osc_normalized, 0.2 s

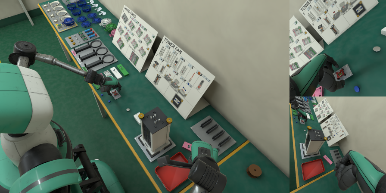R 455 -355 334, 1 0 -100, 77 64 0, 0, tips 21 44 80, 18 48 125, 6 43 75, -10 40 66, -22 39 59. L 460 308 26, 1 1 -100, -100 -1 -1, 27, tips 15 -17 124, 15 -76 126, 6 -43 74, -10 -40 66, -22 -39 60. Base. Camera 214 -474 985, 31 53 -79, 84 -55 -4

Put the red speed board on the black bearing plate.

[0.000, 0.000, 0.000, 0.000, 0.000, 0.000, 1.00, 0.000, 0.000, 0.000, 0.000, 0.000, 0.000, 0.000, 0.000, 0.000, 0.000, 0.000, 0.000, 0.000, 0.000, 0.000, 0.002, 0.001, -0.026, 0.000, 0.000, 0.000, 0.42, 0.000, 0.000, 0.000, 0.000, 0.000, 0.000, 0.000, 0.000, 0.000, 0.000, 0.000, 0.000, 0.000, 0.000, 0.000, 0.000, 0.000, 0.000]
